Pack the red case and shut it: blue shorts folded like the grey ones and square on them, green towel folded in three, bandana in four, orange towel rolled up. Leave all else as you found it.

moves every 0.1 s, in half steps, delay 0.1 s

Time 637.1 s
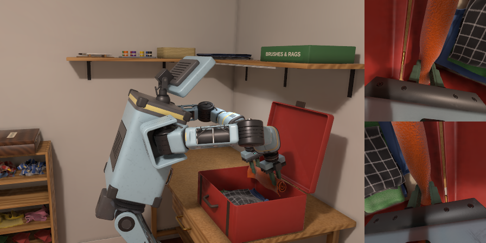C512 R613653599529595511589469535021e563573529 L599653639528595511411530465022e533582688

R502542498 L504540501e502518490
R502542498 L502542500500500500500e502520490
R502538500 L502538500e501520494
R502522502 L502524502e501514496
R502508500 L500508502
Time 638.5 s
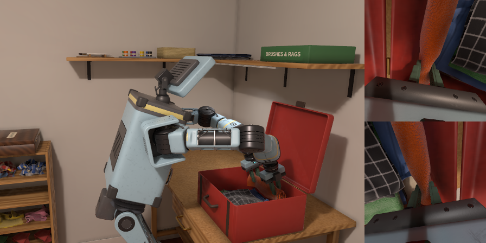C512 R614663599529595511589469535021e565578531 L600663639529595511411531465021e533588686

R498516498500500502500 L498516500500500502500
R498516500 L498516500
R498516500 L498516500
R498514498498500500500 L496514499
R494514497497500504500 L492514499499500504500
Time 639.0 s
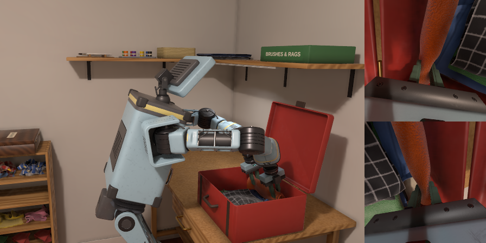C512 R613668598528595511589470535021e565581532 L599667639528595511411530465021e533590685

R490514496497502506500 L490514498499500506500
R490514496497500506500 L490514496497500506500
R489514496497500506500 L490514496497500506500
R487512496497500508500 L488512498499500508500
R487510496497500508500 L487510496498500510500
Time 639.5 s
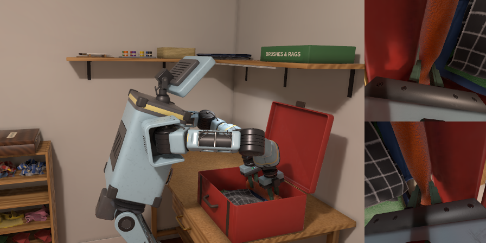C512 R611672598523597508590476535021e566582533 L597671638523597509410524464021e533593685

R489510496497500508500 L487508496496502510500
R489510496496500510500 L487508496497502508500
R492504497
L498502500500500502500
hold
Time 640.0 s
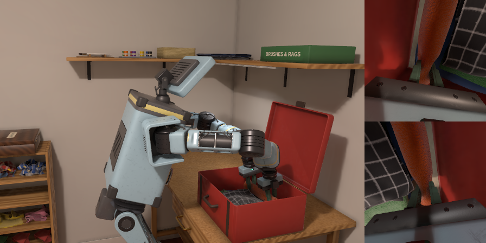C512 R608673597517598506592482536021e566583533 L594673637517598506408518465021e533595685

hold
R502502500500500500510 L502500502500500500510
R504500501500500500509 L504500503500500500509
R504500501 L504500503
R504500503500500500506 L504500501500500500506
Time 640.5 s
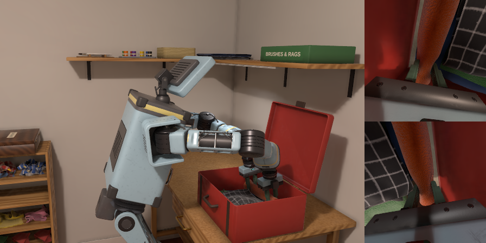C512 R609673597517598506592482536030e566583534 L594673638516598506408518464030e533595685

R504500503 L504500501
R506498501500500500506 L504500501500500498509
R506498501 L504500501
R504500503500500498506 L506500501500500500506
R504500503 L506500501500500500500
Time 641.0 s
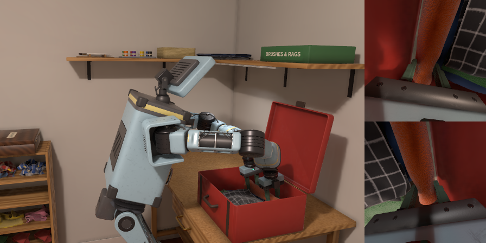C512 R610673597517598506592482536048e566584534 L595673638517598506408518464048e533596684

R504500501500500498507 L504498503500500498507
R506500501 L504498503
R504500501 L504500503
hold
hold
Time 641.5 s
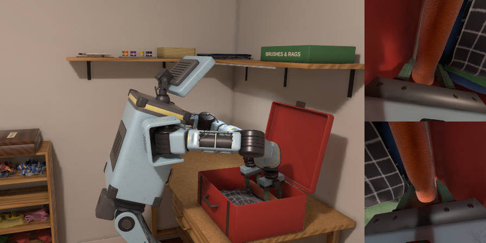C512 R611673597518598506591481536056e566584535 L597673638518598507409519464055e533596685

hold
R500482500 L500482498
R498466500 L498466498500500500503e502472502
R496458499 L496458499
R494462499500500500504 L494462499
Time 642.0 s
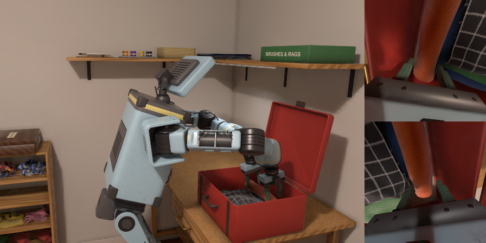C512 R611667597518598507591481536056e566581533 L596667638518598507409519464058e533591685

R492466499 L494466499
R492468497 L494468499502500500503
R492468497e494478489 L492468497
R492470497502500500504e494478489 L490468496500500498500
R490470498 L492470499
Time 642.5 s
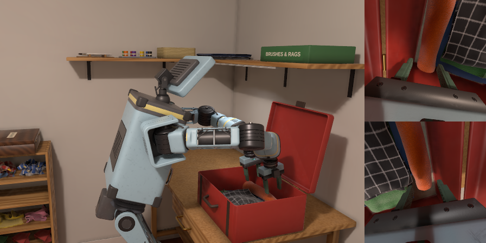C512 R608658597518598507591480536064e564575530 L594658637519598507409520465061e533585688

R490470498500500498500 L492470497500500500505
R492468497 L492470497500500500500
R493468495500500500505 L490468496
R487470496500500500500 L487470496
R483470495500500498503 L483472495500500498505e497472506
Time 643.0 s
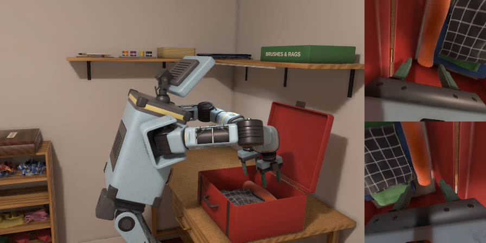C512 R606650596519598507591479536069e562571526 L591649636519598507409521464066e532580690

R481470495 L481470495
R481472493500500498503 L481470493500500498503
R481472493 L481470493
R481470493 L481470495502500500503
R481470495 L481470493
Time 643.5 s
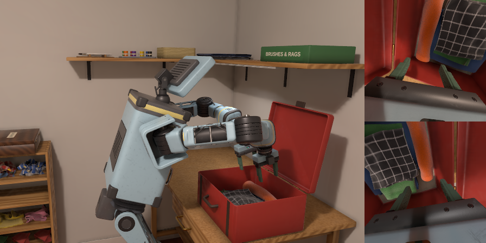C512 R600641594521597508591478535075e559567521 L586641635521597508409523465077e531573692

R479470494500500498505 L479470492500500498500
R481470493 L481470495
R481470493500500498503e488482488 L481470493500500500505
R481470493e487484484 L481470493500500500500
R481472493e488486486 L483472495
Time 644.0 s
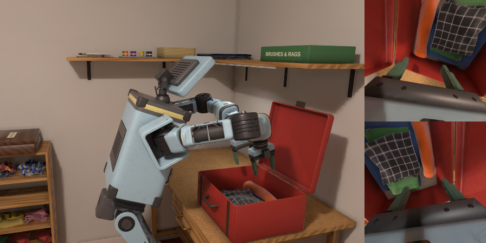C512 R595633592523597508590476535083e555563517 L581632633522597508410524465082e530568693

R488484498 L489484496
hold
hold
hold
R504478503495490493500 L491496517
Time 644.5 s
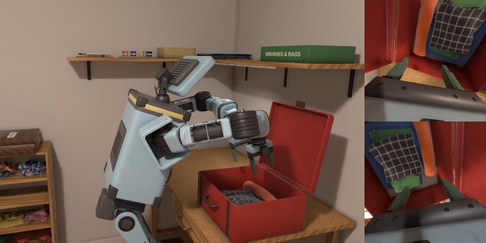C512 R593631592522597508591476535083e555562516 L579630632522597508409524465082e529566694

R505456505491480484500 L480492535
R505450509487478482500 L477492543500502500500e484486544
R507452509487480484503 L477494543500502502503e482486544
R509450510487478484500 L477492541
R507448507487478482500e490468510 L479490541
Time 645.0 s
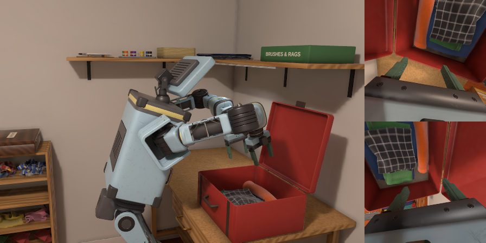C512 R595618594536593503577468555086e553555519 L573628643522597508409523465085e525563705

R507450509487478482500e490470510 L477494541500502502500
R507450509487478484500e490474509 L477492541
R507450509487478484500e491476507 L477492541
R507450509489480482500e489476506 L477492539
R507450509489480484500 L479492539500502502500
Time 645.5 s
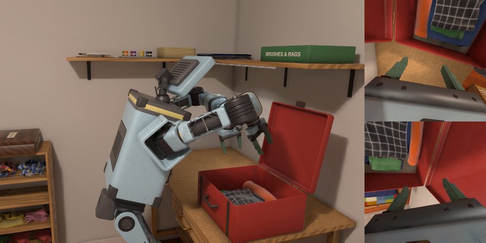C512 R597604596552586502557464574086e550547521 L567626654522597507409523466085e519562717

R507454509487478484503 L477494541500502502503
R509448510487478482500 L477490541
R507450509487480484500 L477494541502500502500
R506448511487480484500 L479492541
R508450512487478482500e498500498 L477492541500502502500e466496535
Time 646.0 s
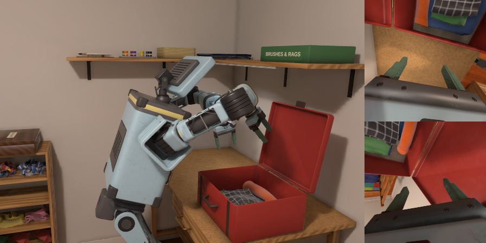C512 R599590599564577504535467588089e547543522 L560624665520598507408522467088e511562727

R518456515489478482500 L475496538e468496533
R529460519489480484500 L473500538499502504500e468500533
R533458522489480484500 L473500540499502504500
R535458522489480484503 L473500540
R533460522489480484500 L473502540499502504500
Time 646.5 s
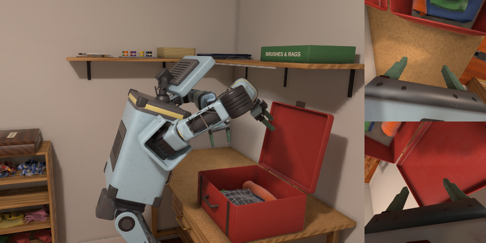C512 R606578604575566510511473596091e548542524 L553624676518598506407519469088e502562737

R533460520489480484500 L473500538
R535460520489480484500 L473500538500502502500
R533460522489480484500 L471500540500502502500
R531460523489480484500 L473498540499502504500
R531460523489480484500 L473498538e459504526
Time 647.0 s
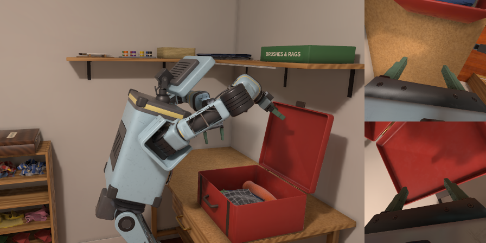C512 R615567610581556518489484598092e548541527 L545623687516599505406517471088e491565746

R533460522489480482500 L473500538500502502500e457506525
R533460522489480482503 L471502540499502504500e455508525
R533458522489480484500 L473500540
R529462521489480484500 L476498536500502502500
R518478513493488491500 L484500522
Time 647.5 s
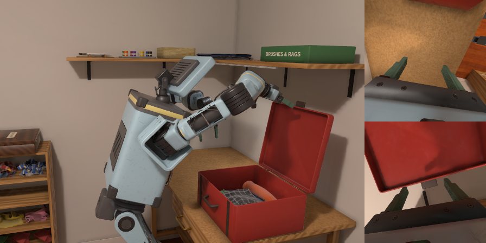C512 R624556616585545528469499595092e549540529 L537623697514599504405514472088e478567752

R506492503498496498503
hold
R500502498
hold
hold
R519502507500500500497
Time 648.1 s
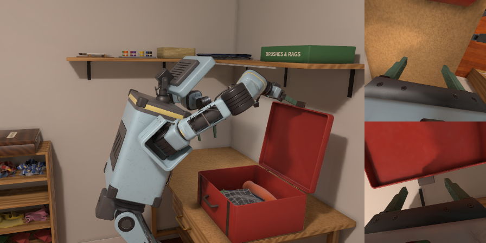C512 R625555617585544530467500594095e549540530 L537623698514599504405514472088e478568753

R540504513
R548506516500500500497e513502531
R546506516
R546504516500500498497
R544506514
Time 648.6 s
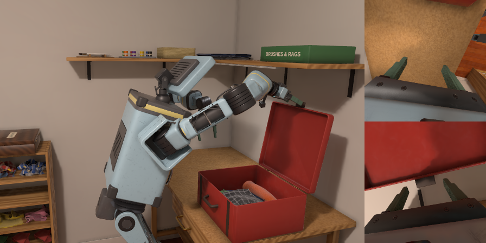C512 R636556621585544530467500594086e553542538 L537623698514599504405514472088e478567753

R536502512500500500497
R529502509
R523504508500500500496
R523504508
R525506510500500498496
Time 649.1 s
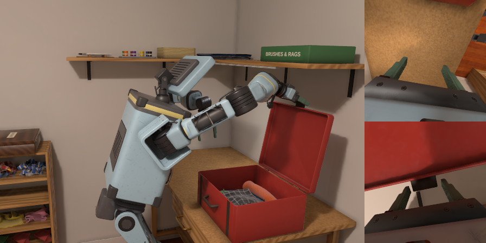C512 R645557623585544529467500594079e556545544 L537623698514599504405514472088e478567753

R523504508
R513502504500500500500
hold
hold
R500500500500500500497
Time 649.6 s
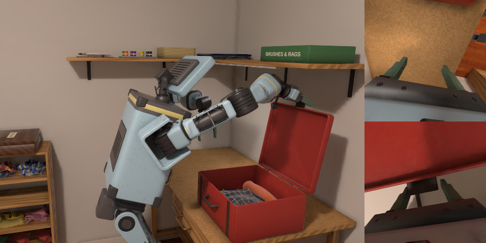C512 R649558625585544530467500594075e557546547 L537623698514599504405514472088e478567753

hold
R500500500500500500497
hold
R500500498500500500497
hold
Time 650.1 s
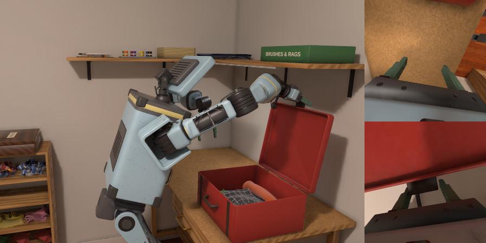C512 R649558625585544530467500594066e557546547 L537623698514599504405514472088e478567753

R500500500500500500497
hold
R500500500500500500497
hold
R500500502500500500497
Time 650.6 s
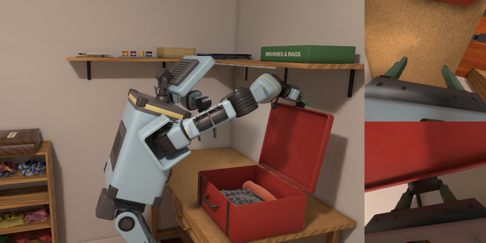C512 R649558625585544529467500594060e557546547 L537623698514599504405514472088e478567753

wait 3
R494498501
R486496498
R478494496
R471492493
R463492490
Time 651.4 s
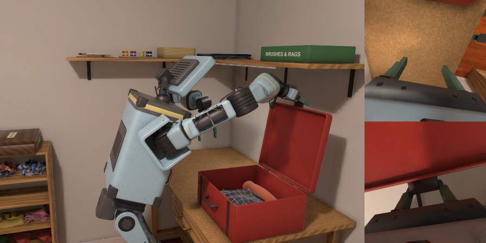C512 R645557623585544530467500594060e556545543 L537623698513599504405514472088e478567753

R457490489498500502500
R452490486
R448490485
R446492485500502502500e477480470
R446492485
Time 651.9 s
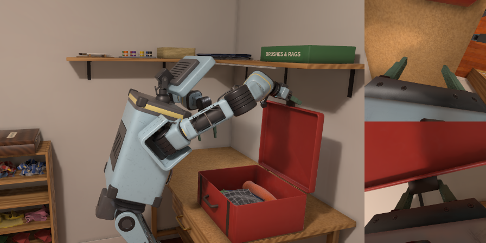C512 R632556619584545530466500594060e552541534 L537623698513599504405514472088e478567753

R446492485498502502500 L498500502
R446494485498502502500
R446494485
R446496485500502502500e488500474
R446498485e496512473
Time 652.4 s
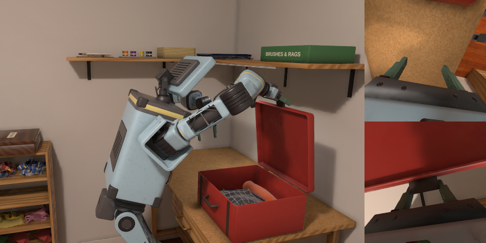C512 R618556614583547530466500594060e547540525 L537623698514599504405514472088e477568753

R444498484e498516473
R444500484500500502500e498516475
R446502485498500502497e493508479
R446502485e490502478
R444504484500502502500e493508479
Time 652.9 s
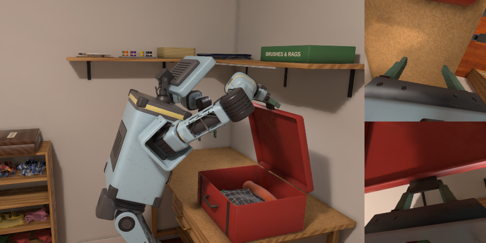C512 R604559609583548529467500594060e546544518 L537623698513599504405514472088e477567753

R444506484e497514479
R446508485e495512481
R446508485e489502482
R446508485498500502500
R454506486
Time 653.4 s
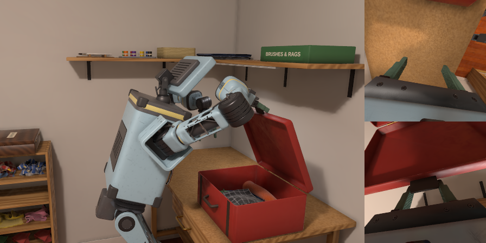C512 R591564604582549529467500594060e545547512 L537623698514599504405514472088e477567753

R461506489
R474500496
hold
hold
R491490503
R489492502
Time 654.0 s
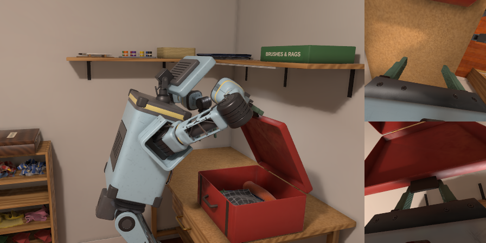C512 R587566603582550528468500595060e544547511 L537623698513599504405514472088e477567753

R486498500
R482504497500498500500
R478508496500498502500
R480512497
R488508500499500504500
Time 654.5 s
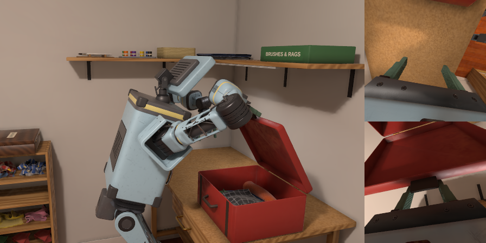C512 R583568601582549529467500594060e543548509 L537623698514599504405514472088e477567753

R496504501499500504500
hold
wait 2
R502502502
R506502503 B498501500
R508502501 B497502500
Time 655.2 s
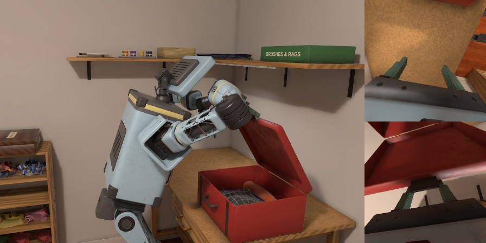C512 R583568601582550528467500594060e543548509 L537623698513599504405514472088e477567753

R508502499 B496502500
R510502500 B496503500
R513502498 B495503500
R514502498 B494504500
R517502497 B493504500
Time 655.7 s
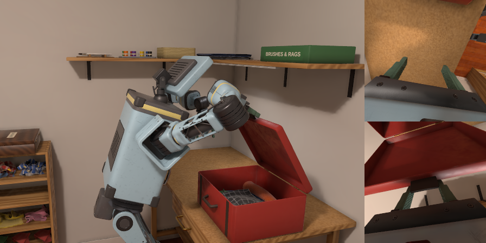C512 R582568601582550528467500594060e540550509 L534623699513599504405514472088e474567754

R519502497 B493505500
R521502497 B492505500
R521502495 B491505500
R523502496 B490506500
R525502494 B490507500
